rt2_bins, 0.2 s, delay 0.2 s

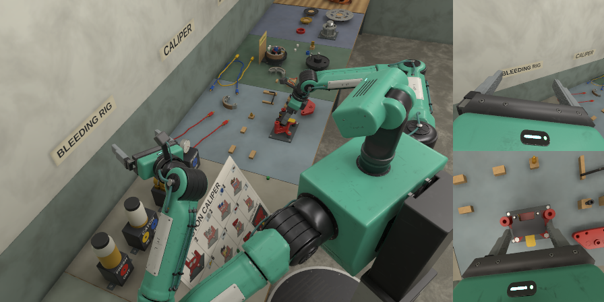R 617 -276 94, 30 18 -94, 50 -86 -1, 78. L 444 437 499, 99 9 -7, 7 -97 -22, 110. Base. Camera -224 613 1099, 59 -39 -71, -60 -80 -6

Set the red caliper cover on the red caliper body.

0 129 120 139 128 128 112 74 128 128 128 128 128 128 0 128 128 128
